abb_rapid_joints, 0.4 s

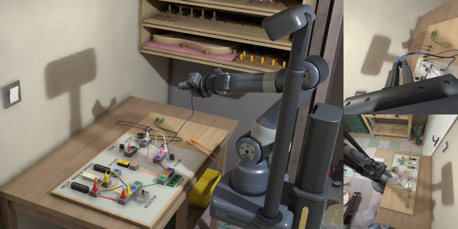R joints 13 -20 128 117 -7 -67, 410 -107 337, 88 -32 -35, -47 -55 -68, 10. Torso joints 508. Base. Camera -272 1505 1035, 37 -82 -43, -90 -43 5
MoveAbsJ [13.0,-20.1,127.6,116.6,-7.3,-67.5], vmax, fine, tool0;
g_MoveTo 10.4;
Set_torso [508.1];
Set_base [0.0,0.0,0.0];

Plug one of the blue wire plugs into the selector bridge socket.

MoveAbsJ [7.2,-21.5,120.8,124.9,-16.1,-97.4], vmax, fine, tool0;
g_MoveTo 0.3;
